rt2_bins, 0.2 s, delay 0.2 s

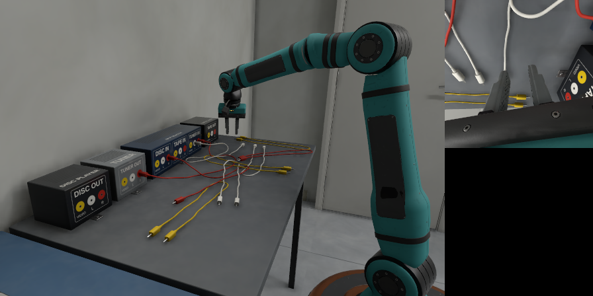R 629 -451 889, 4 -25 -97, 99 15 1, 28. Camera 361 769 1198, 24 -93 -29, -97 -25 1

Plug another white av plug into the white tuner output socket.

0 123 119 118 128 127 117 191
